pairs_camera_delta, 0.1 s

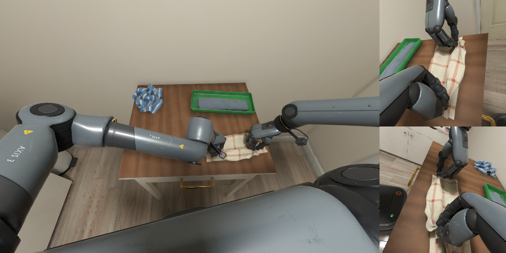R 282 88 649, 10 70 71, -95 -15 29, 0, tips 17 42 122, 24 56 124, 6 56 124, -13 52 121. L 100 112 632, -6 74 67, -67 47 -57, 0, tips 17 -44 121, 24 -53 123, 6 -56 123, -13 -52 121. Base. Head -13 56. Camera 1438, 0 -55 -83

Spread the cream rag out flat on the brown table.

R: position x=+0 y=+0 z=+5 rotation rx=+1.5 ry=-0.6 rz=+1.0 thumb thumb_x=+1 thumb_y=+10 thumb_z=-4 index index_x=-1 index_y=-8 index_z=-3 middle middle_x=+0 middle_y=-3 middle_z=-1 ring ring_x=+0 ring_y=+1 ring_z=+0 | L: position x=+0 y=+1 z=+5 rotation rx=+2.5 ry=+0.5 rz=-1.0 grip=+1 thumb thumb_x=+1 thumb_y=-6 thumb_z=-3 index index_x=-1 index_y=+4 index_z=-1 middle middle_x=+0 middle_y=+2 middle_z=-1 ring ring_x=+0 ring_y=-1 ring_z=+0 | base forward=+0 left=+0 turn_left=+0.0
